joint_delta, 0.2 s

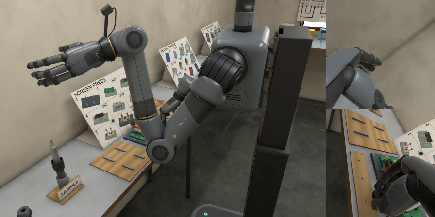R joints -1 57 -54 135 10 -51 31, 356 -93 859, 0 0 -100, 75 66 0, 17, tips 17 31 123, 25 64 124, 6 64 125, -13 40 62. L joints 25 19 14 140 -23 -98 108, 482 432 1347, 98 6 -16, 9 -98 16, 96, tips 17 13 122, 29 -106 123, 6 -107 125, -18 -107 121. Torso joints 731. Base. Camera -35 920 1545, 34 -81 -48, -93 -37 -3

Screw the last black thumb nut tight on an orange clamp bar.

R651614459515775589285485t502523492i499488496m500486494r500500497 L500500501499501501500500 B500500500
